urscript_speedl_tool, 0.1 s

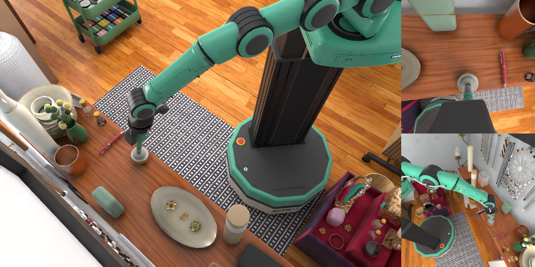R -231 892 425, -22 97 -8, -76 -12 64, 0. Camera 918, -2 87 49, 100 3 0

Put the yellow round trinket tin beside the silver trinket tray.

speedl(in_tool([0.007, 0.007, -0.090, 0.00, 0.00, 0.00]), a=5)
rq_move(255)
